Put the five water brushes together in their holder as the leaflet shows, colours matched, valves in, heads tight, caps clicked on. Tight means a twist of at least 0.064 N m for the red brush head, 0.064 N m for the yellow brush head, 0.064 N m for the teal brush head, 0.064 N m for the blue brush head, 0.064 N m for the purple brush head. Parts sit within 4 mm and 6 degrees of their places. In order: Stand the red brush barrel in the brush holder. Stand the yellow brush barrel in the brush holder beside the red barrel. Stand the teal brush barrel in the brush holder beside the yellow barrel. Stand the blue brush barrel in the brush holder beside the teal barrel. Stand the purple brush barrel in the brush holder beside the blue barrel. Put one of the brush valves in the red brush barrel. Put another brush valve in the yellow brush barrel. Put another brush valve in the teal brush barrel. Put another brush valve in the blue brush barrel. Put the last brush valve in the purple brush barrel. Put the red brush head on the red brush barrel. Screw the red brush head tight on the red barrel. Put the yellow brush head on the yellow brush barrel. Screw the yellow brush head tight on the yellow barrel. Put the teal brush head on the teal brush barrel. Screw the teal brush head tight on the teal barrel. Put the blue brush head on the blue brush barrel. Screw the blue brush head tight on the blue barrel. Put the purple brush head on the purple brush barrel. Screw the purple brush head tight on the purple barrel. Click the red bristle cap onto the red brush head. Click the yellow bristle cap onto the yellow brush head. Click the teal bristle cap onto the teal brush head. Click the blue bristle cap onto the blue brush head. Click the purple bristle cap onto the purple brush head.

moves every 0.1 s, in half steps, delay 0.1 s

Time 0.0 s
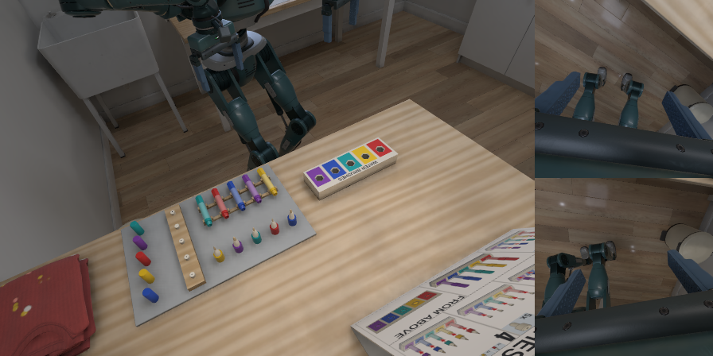C549 R457604431499600501431500428110e384546444 L541600471500600500430500428110e569556540

hold
B503498499
B510493497
B521486493
B531479490
B540473487
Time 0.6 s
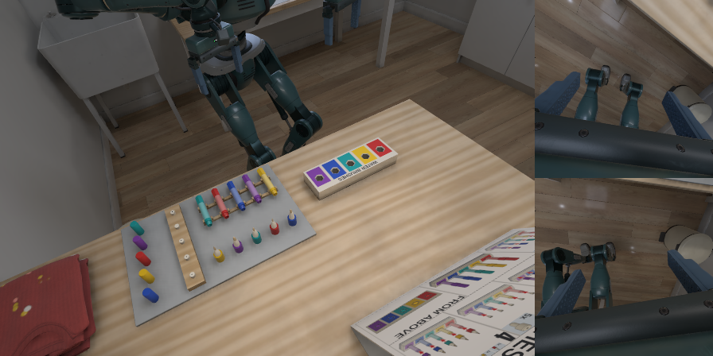C549 R457604423499600500429500429110e384546437 L541600461500600500429500429110e570556529

B546469485
B550466483
B552464482
B552464482
B549466484
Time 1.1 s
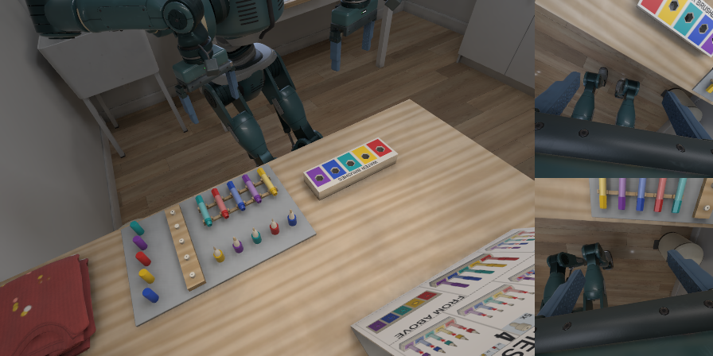C549 R455604392499600501425500434110e383546410 L542600424500600500425500434110e574556491

B544470485
B537474487
B529480490
B520487494
B509494497
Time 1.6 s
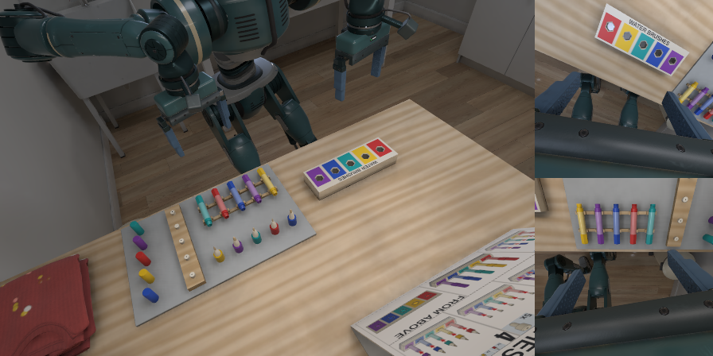C549 R452604370500600501422500437110e381546392 L540600399500600500422500437110e576556464

hold
hold
hold
hold
hold
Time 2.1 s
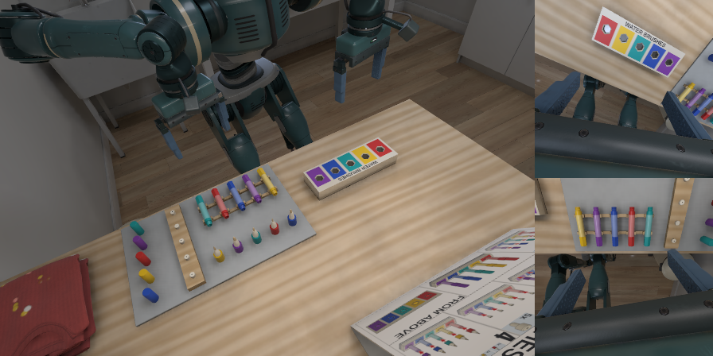C549 R452604370499600501422500437110e381546392 L540600399500600500422500437110e576556464

hold
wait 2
R496502498500502500500
R490502495502506500500
R484504493504508498500e488510507
R481506489504510498500e486512509
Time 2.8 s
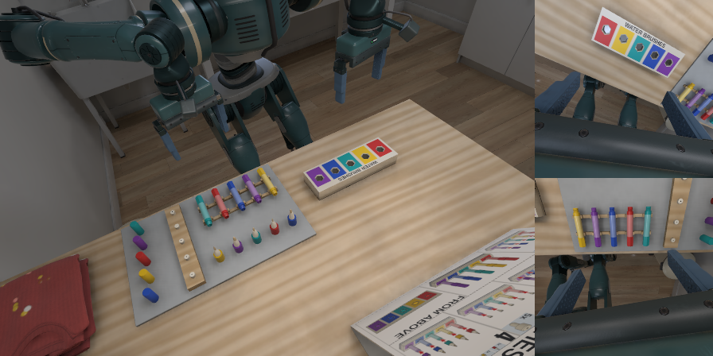C549 R450604369500600502420501440110e379548392 L540600399500600500422500437110e576556464

R477510489506514498500e484520507
R473514489508516498500e482528507
R471518487510516497500e480530507
R471522489512516497500e482534507
R474526491514516497500e484536505
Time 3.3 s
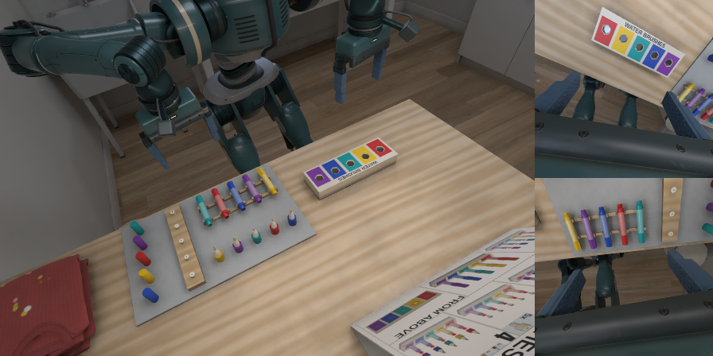C549 R444608366503599510413508452110e375555394 L540600399500600500422500437110e576556464

R476530495514516497500e486542503
R480534497516514497500e490546499
R486538499518512497500e496550494
R494540500518510499500e501552488
R500540504518506501500e505552482
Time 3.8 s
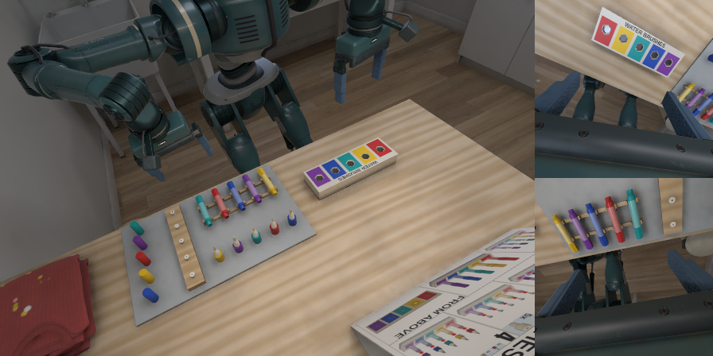C549 R439618365508597524408516464110e372567394 L540600399500600500422500437110e576556464

R506540506518504501500
R510540505518500503500
R514538505518498505500e525542473 Le500500502
R518534505516496507500e528532469
R522526503512494509500e532522468
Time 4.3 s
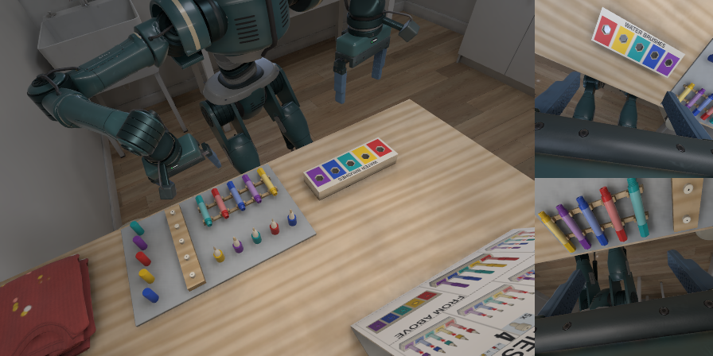C549 R442628367504592540407519467110e378578387 L540600399500600500422500437110e576556464

R520524503511492511500e536518468
R518520501509492512500e533510472
R516516499507492512500e533506474
R514510497505492512500e535502474
R512506497503492514500e529496478
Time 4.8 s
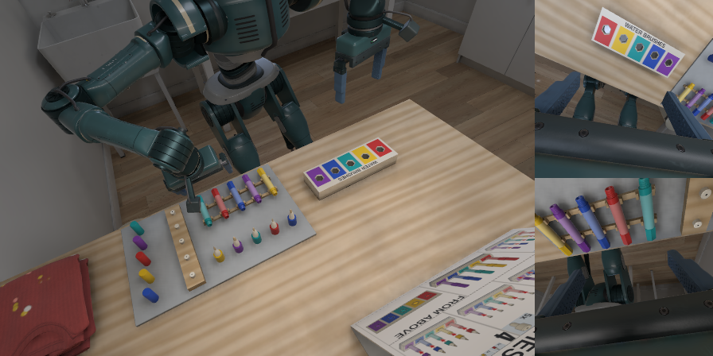C549 R447632367491588546408511462110e387581380 L540600399500600500422500437110e576556464

R510504493501494512500e531492478
R508502494501494512500e525490483
R504500494499494510500e519490487
R502498494498496508500
R502498496498498506500
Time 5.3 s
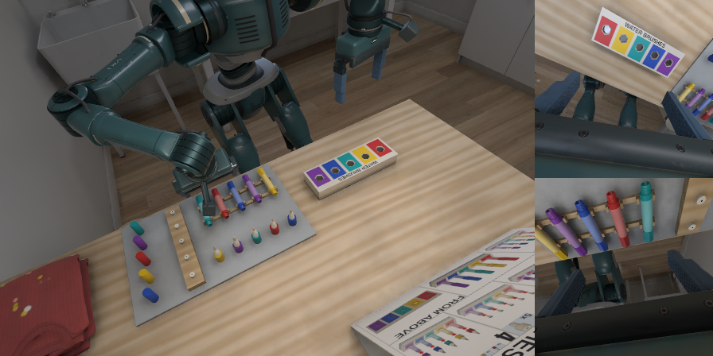C549 R449632365480587545410502457110e393579376 L540600399500600500422500437110e576556464

R502500498500498504500
R500500498
hold
R500500500
hold
hold
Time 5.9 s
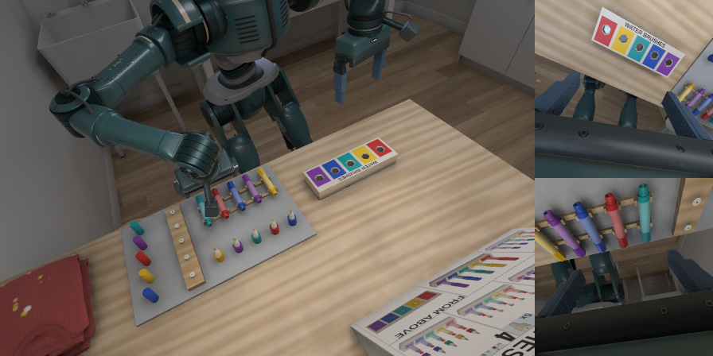C549 R449632365478587545410500456110e394579375 L540600399500600500422500437110e576556464

hold
R500512500500500500460 L521500517
R500526500500500500460e500500500 L544500534
R500542500498500500460e504500498 L567500553
R502550500498500500460e506508498 L579500562
R500546500500500500460 L588500570
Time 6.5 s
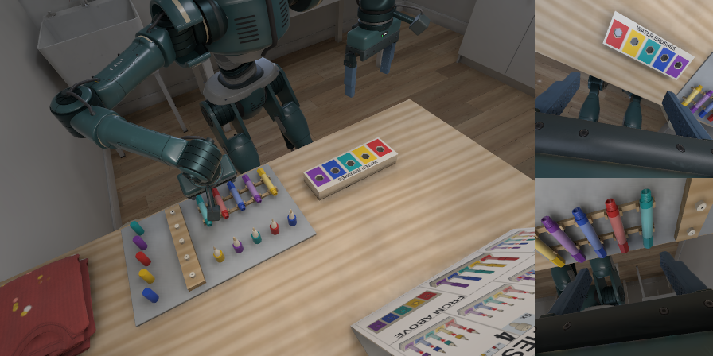C549 R449639365478587545410500456082e395580375 L550600407500600500422500437110e585557475

R500534500500500500460 L590500570
R500518500498500500462 L590500570
L590500570
R500500500500500500500 L590500572
L588500570
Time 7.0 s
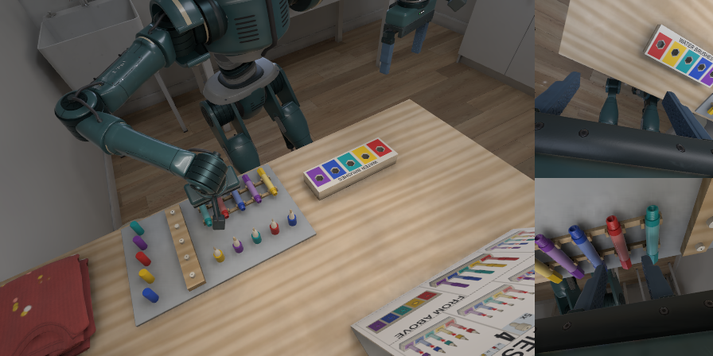C549 R449645365478587544410500456037e396581375 L574600425500600499422500437110e595561498

L586500568
L581500564e508504574
L567500551
L546498536
L523500519
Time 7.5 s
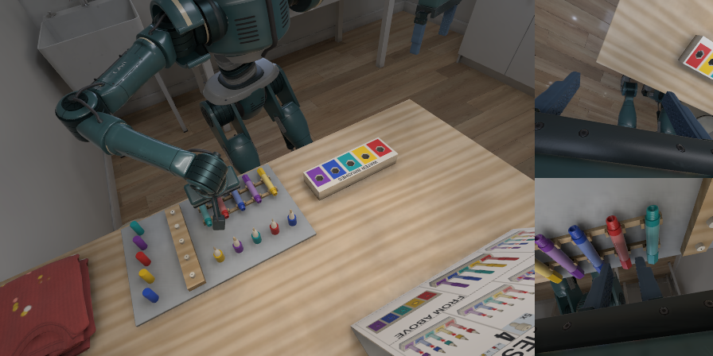C549 R449645365478587545410500456031e396582375 L594600441500600499422499437110e597563515

hold
L500500500
hold
R500502500
R500514502
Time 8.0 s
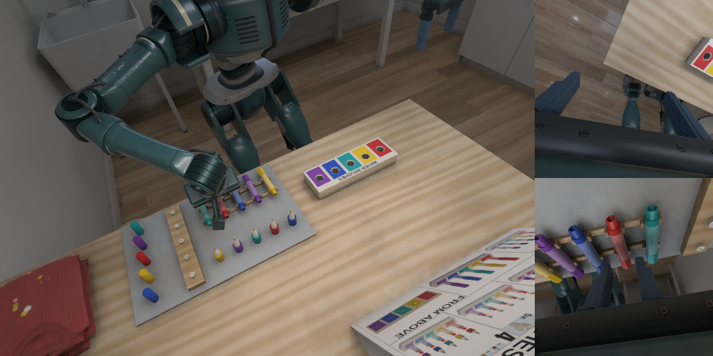C549 R449645365478587545410500456031e396582375 L596600443500600500422500437110e598563516

R500528502
R500536502
R500536502502498500493
R500532500
R498528500500500500500
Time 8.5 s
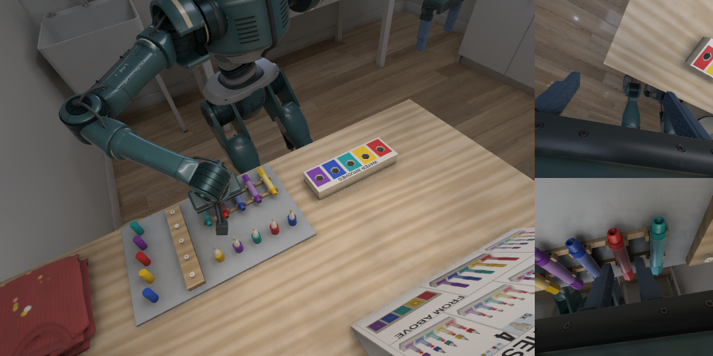C549 R449652365478586545411500455024e397584374 L596600443500600500422500437110e597563516

R500516500
hold
R500500500
R500500500500500500485
hold
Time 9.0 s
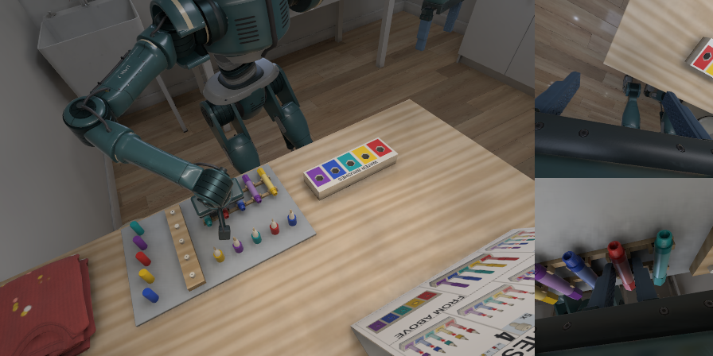C549 R449655365478586545410500455023e397585374 L596600443500600500422500437110e598563516

hold
hold
hold
hold
R498474500
R504446502498500498500
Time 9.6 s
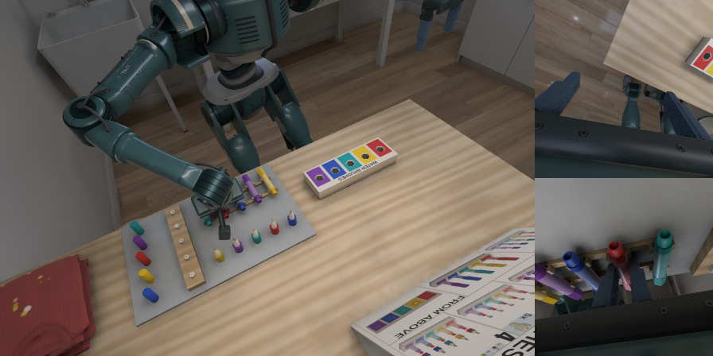C549 R449654365478586545410500455015e397584374 L596600443500600500422500437110e598563516

R526428509490500495500
R553428515480502493500e504474496
R581444524469502488500e514478491
R600464529463502484500e529486484
R608480531461502482500
